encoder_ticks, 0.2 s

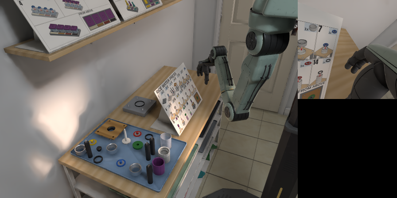R joints 45 10 124 1 -92 -1, 463 -351 186, 5 -5 -100, 72 -69 7, 86, tips 20 3 149, 31 109 150, 8 109 150, -13 48 80. Torso joints 680. Base. Camera -70 902 877, 53 -66 -53, -80 -59 -6
2561,2159,3456,2060,996,2033,86,20,3,149,31,109,150,8,109,150,-13,48,80,680,0,0,2048

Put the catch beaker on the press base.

2494,2095,3520,1998,988,2106,87,20,3,149,31,108,150,8,109,150,-14,49,80,680,0,0,2048
